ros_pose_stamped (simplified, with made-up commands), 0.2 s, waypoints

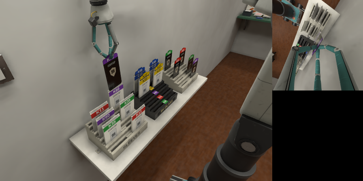R 562 33 395, 0 -10 -99, 100 0 0, 0, tips 0 -7 199, 4 3 199, -4 3 199. Base. Camera 65 448 698, 51 -61 -60, -76 -65 0
pose: {position: {x: 0.5620, y: 0.0330, z: 0.3952}, orientation: {x: 0.706, y: 0.707, z: -0.037, w: 0.037}}
gripper: {position: 0.0000}
thumb: {thumb_x: 0.0000, thumb_y: -0.0069, thumb_z: 0.1989}
index: {index_x: 0.0041, index_y: 0.0030, index_z: 0.1991}
middle: {middle_x: -0.0042, middle_y: 0.0030, middle_z: 0.1990}
base: {forward: 0.0000, left: 0.0000, turn_left: 0.000}

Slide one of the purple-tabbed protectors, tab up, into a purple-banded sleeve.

pose: {position: {x: 0.5616, y: 0.0388, z: 0.3851}, orientation: {x: 0.705, y: 0.707, z: -0.037, w: 0.037}}
gripper: {position: 0.0105}
thumb: {thumb_x: 0.0000, thumb_y: 0.0069, thumb_z: 0.1937}
index: {index_x: -0.0123, index_y: -0.0074, index_z: 0.1915}
middle: {middle_x: 0.0109, middle_y: -0.0063, middle_z: 0.1917}
base: {forward: 0.0001, left: 0.0005, turn_left: 0.000}
